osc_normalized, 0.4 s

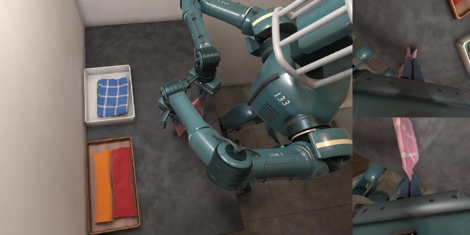R 281 -109 153, -3 11 -99, 64 -76 -10, 5. L 397 -17 153, -9 3 -100, 64 -77 -8, 4. Camera 511 372 1063, -12 -40 -91, -99 15 6

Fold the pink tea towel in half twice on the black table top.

[0.039, -0.069, -0.003, 0.049, 0.054, 0.310, 1.00, -0.094, 0.060, 0.000, 0.045, 0.053, 0.310, 1.00]
